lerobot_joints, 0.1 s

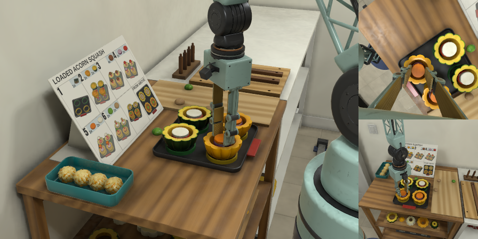R joints 66 36 141 -2 2 -88, 226 -448 86, 0 0 -100, 40 -92 0, 48. Torso joints 228. Base. Camera 424 618 713, -6 -88 -48, -100 7 0
{"j1.pos": 66.4, "j2.pos": 36.5, "j3.pos": 141.0, "j4.pos": -1.5, "j5.pos": 2.4, "j6.pos": -88.2, "grip.pos": 27, "t1.pos": 228.4, "forward.pos": 0.0, "left.pos": 0.0, "turn_left.pos": 0.0}

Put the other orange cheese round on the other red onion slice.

{"j1.pos": 66.4, "j2.pos": 36.5, "j3.pos": 140.9, "j4.pos": -1.0, "j5.pos": 2.6, "j6.pos": -88.7, "grip.pos": 26, "t1.pos": 228.4, "forward.pos": 0.1, "left.pos": 0.1, "turn_left.pos": 0.0}
